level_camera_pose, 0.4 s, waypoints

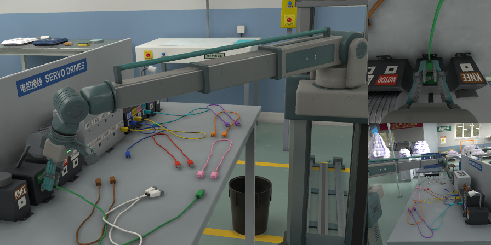R -364 484 1080, -36 93 11, -29 0 -96, 14. Base. Camera 537, -1 30 96, 100 4 0
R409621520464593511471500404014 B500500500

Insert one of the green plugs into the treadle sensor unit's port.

R409621520464593511471500404026
